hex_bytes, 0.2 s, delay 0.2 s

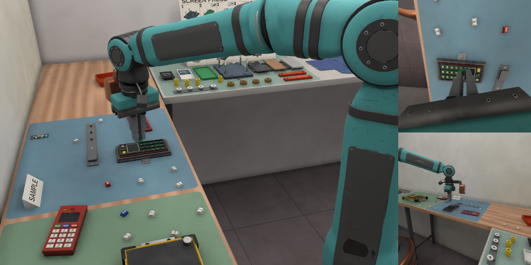R -157 483 838, 0 100 0, -83 0 -55, 8. Camera 1372, 0 49 87, 100 0 0

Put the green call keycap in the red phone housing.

7EE7E48697FD803933EEF
